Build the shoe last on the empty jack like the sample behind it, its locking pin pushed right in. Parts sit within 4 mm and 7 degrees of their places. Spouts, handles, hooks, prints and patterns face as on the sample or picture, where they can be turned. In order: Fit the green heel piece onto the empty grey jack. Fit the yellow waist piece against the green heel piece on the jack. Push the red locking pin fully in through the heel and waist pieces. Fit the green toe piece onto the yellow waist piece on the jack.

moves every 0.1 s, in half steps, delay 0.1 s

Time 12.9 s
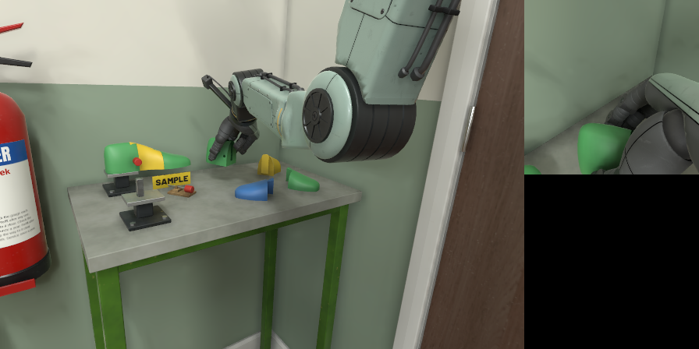C516 R473548457446582517530500595043t520523649i530584650m508587650r487551567e530511340

R449474395500446502500
R449474395500446502500
R447474395500446502500
R447474397498446502500
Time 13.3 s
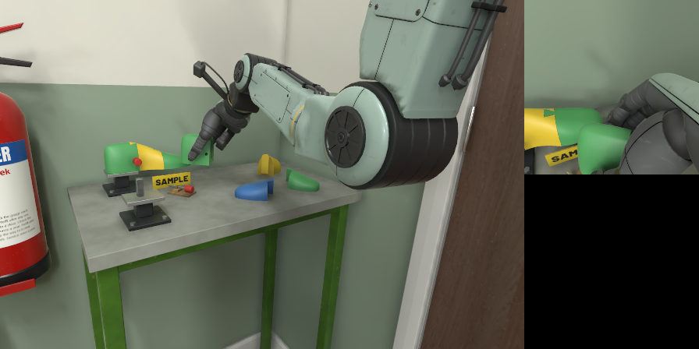C516 R462543436443582498495499600043t520523649i530584650m508587650r487551567e534513329

R447474397498446502500
R448476401498448502500
R453480408498452502500
R459484421498460502500
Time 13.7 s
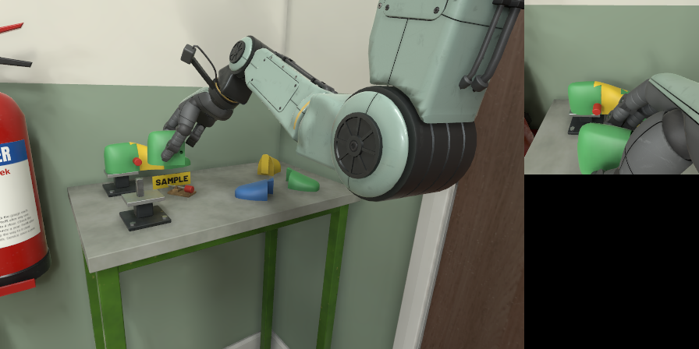C516 R451538413448582476458500591043t520523649i530584650m508587650r487551567e535514326

R465494434498470502500
R475506454498478502500
R489520480500488500500
R497522495500494500500
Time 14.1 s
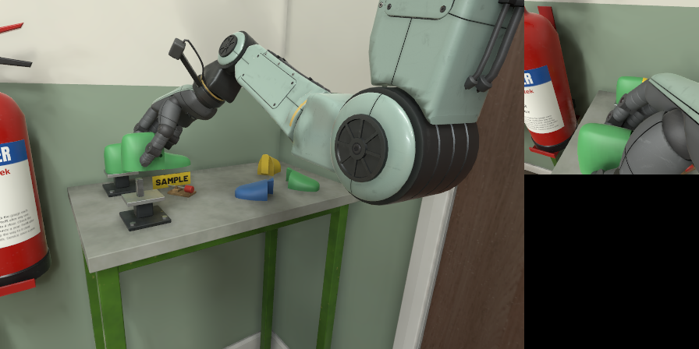C516 R446539403453582468444500583043t520523649i530584650m508587650r487551567e534514325

hold
hold
hold
hold
R500502500
